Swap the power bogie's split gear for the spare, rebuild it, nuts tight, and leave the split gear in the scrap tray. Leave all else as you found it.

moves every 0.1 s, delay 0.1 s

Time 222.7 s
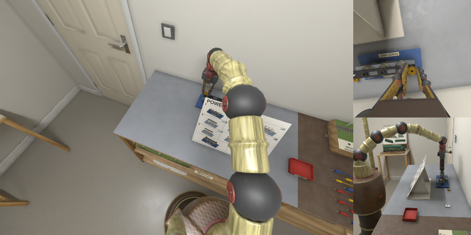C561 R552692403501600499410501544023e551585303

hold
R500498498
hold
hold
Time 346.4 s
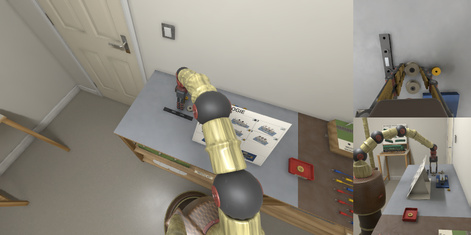C561 R513715395501600500539500592043e531593304

hold
hold
hold
hold
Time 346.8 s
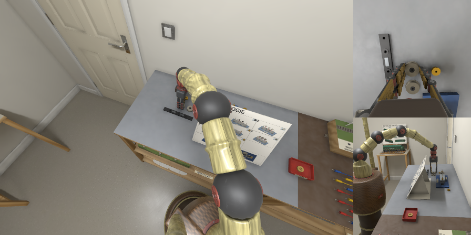C561 R513715395501600500539500592042e531593304

hold
R500494498
R500489498
R502474498
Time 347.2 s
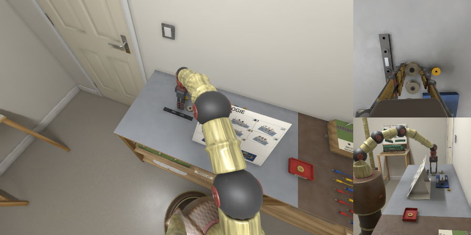C561 R513715395501600500539500592042e531593304

R507461498
R516453498
R526455498
R537463498
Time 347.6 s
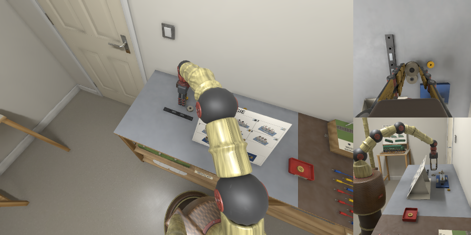C561 R515704395501600501539499592042e534584300

R544472498
R550482497
R551488497
R552492497
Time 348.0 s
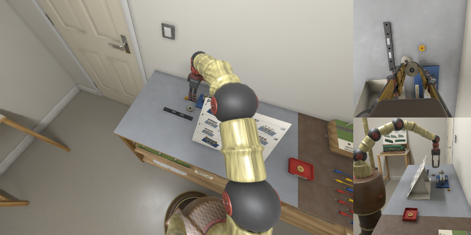C561 R533690394500600500539500592042e542577298

R552493497
R552495496
R551497496
R548499497
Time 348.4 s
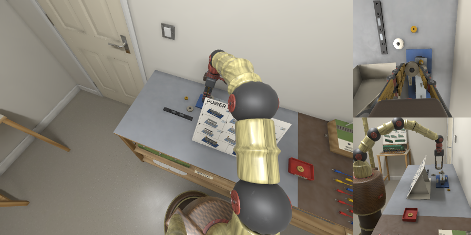C561 R555688394500600500539500592042e553575297

R543502497
R531505497
R518506498
R507504499
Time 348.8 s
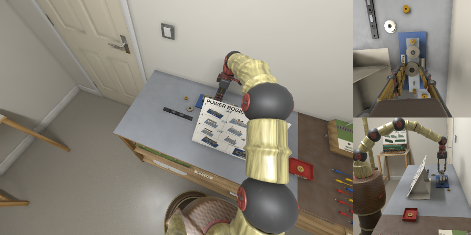C561 R571689393500600500539500592042e561577297

R502502499
hold
hold
hold
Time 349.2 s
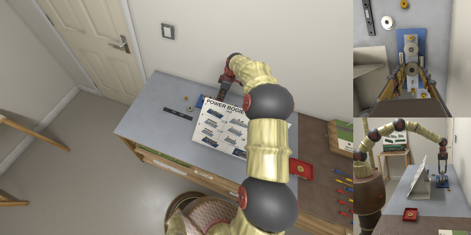C561 R575692394501600500539500592042e562578298

R500499498
R500501498
R500505498
R500507498
R500505498
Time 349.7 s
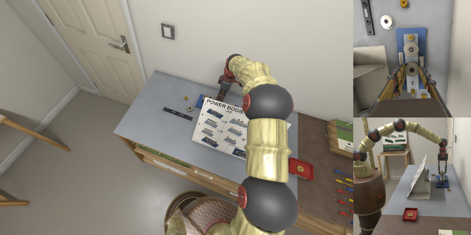C561 R575694394501600500539500592042e562579298

hold
hold
hold
R500503498
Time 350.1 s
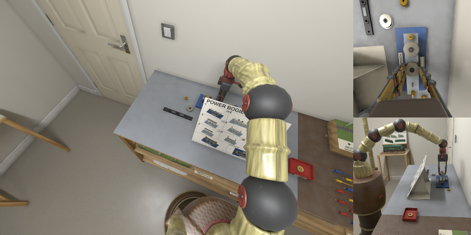C561 R575695393501600500539500592042e562580298

R500508498500500500515
R500508498
R500502499501500500517
hold
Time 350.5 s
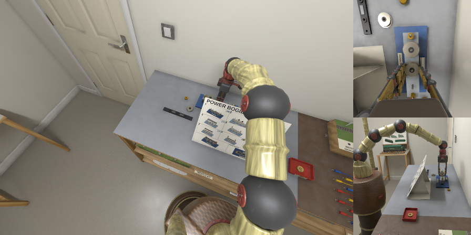C561 R575698393501600500539500592042e562581299

hold
hold
hold
hold
